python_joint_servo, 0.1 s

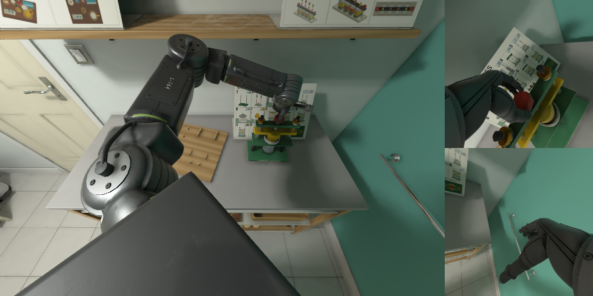R joints 134 57 -119 115 -97 67 -122, 520 -231 406, 0 0 -100, 100 0 0, 81, tips 13 -10 103, 18 89 104, 3 90 105, -11 90 102, -24 88 86. L joints 104 45 -116 95 60 -65 85, 611 254 245, -1 0 -100, -91 -41 0, 37, tips 12 -13 105, 20 -63 105, 5 -63 105, -8 -33 51, -18 -33 47. Torso joints 819. Base. Head 48 52. Camera 104 54 662, 41 46 -79, 74 -67 0
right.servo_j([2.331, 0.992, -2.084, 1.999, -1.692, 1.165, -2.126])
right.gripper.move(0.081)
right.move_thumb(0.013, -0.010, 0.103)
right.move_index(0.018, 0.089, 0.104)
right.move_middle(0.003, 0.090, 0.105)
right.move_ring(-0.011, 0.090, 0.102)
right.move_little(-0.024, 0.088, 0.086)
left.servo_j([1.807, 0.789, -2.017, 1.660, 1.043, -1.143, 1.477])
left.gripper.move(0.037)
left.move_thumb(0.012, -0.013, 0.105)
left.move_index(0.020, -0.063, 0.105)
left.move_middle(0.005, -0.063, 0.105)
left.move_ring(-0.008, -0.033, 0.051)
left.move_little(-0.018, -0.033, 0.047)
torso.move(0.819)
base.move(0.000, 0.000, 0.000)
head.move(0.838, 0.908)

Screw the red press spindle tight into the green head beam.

right.servo_j([2.328, 0.993, -2.086, 1.999, -1.696, 1.161, -2.125])
left.servo_j([1.804, 0.902, -2.020, 1.635, 1.253, -0.784, 0.772])
left.gripper.move(0.022)
left.move_thumb(0.013, -0.026, 0.103)
left.move_index(0.020, -0.059, 0.105)
left.move_middle(0.005, -0.059, 0.104)
left.move_ring(-0.008, -0.033, 0.050)
left.move_little(-0.017, -0.033, 0.045)
torso.move(0.820)
